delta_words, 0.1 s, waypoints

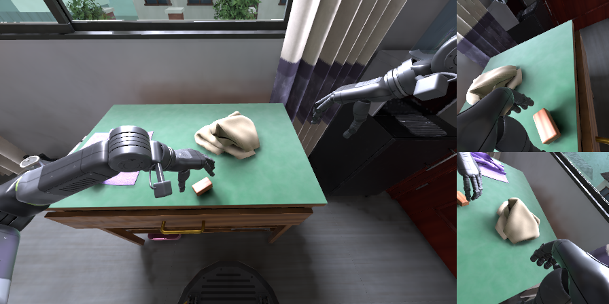R 284 274 329, -1 100 0, -71 0 70, 69, tips 15 5 125, 21 89 126, 4 89 125, -12 90 122, -27 91 108. L -98 418 242, -1 100 -1, -82 -2 -58, 89, tips 15 4 125, 21 -99 126, 4 -100 126, -13 -100 121, -28 -98 105. Base. Head 0 39. Camera 632, 0 76 65, 100 0 0

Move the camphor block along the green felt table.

R right 0 open 1t500500500i500500500m500500500r500500500l500501500 L right 12 down 2 near 2 tipright 1 close 6t500501499i500497499m500501500r500500500l500498500 B501500501 E503499
